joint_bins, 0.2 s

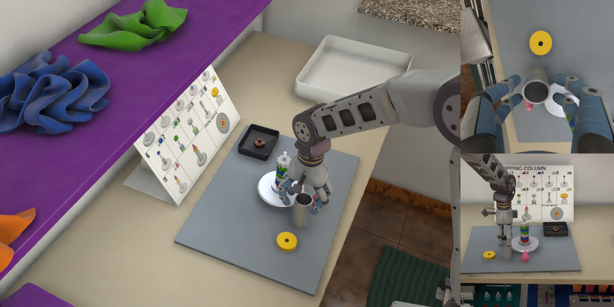R joints 43 17 119 0 45 -30, 629 -306 948, 0 1 -100, 97 -24 -1, 53, tips 18 -34 147, 18 35 147, -18 35 147, -18 -35 147. Torso joints 369. Base. Camera 669 422 1821, 14 -69 -71, -98 -19 -1

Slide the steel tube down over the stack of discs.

128 136 132 128 116 128 88 128 132 128 128 125 128 128 125 128 128 131 128 128 128 128 128
